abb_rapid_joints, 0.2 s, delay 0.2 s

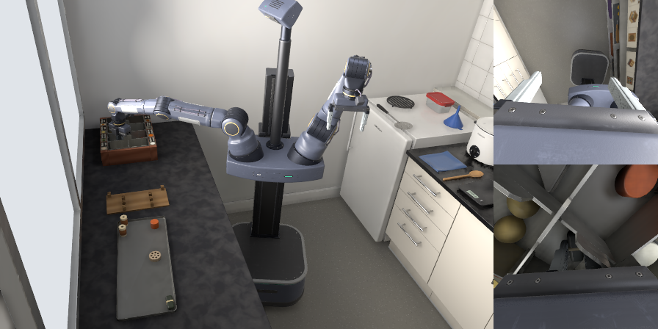R joints 102 67 -36 23 41 77 91, -140 -805 38, 0 0 -100, 45 89 0, 23. L joints -19 15 3 60 -21 111 15, 427 208 517, 0 0 -100, 0 -100 0, 110. Torso joints 563. Base. Camera 1800 -156 1248, -83 1 -56, -2 100 5
T_ROB_R: MoveAbsJ [102.3,66.7,-36.0,22.6,41.2,76.5,90.9], vmax, fine, tool0;
T_ROB_R: g_MoveTo 22.9;
T_ROB_L: MoveAbsJ [-18.5,15.4,3.0,60.2,-20.7,110.8,15.1], vmax, fine, tool0;
T_ROB_L: g_MoveTo 110.0;
Set_torso [562.8];
Set_base [0.0,0.0,0.0];

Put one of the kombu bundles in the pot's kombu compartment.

T_ROB_R: MoveAbsJ [102.2,65.9,-36.0,23.2,41.1,76.7,90.8], vmax, fine, tool0;
T_ROB_R: g_MoveTo 28.0;
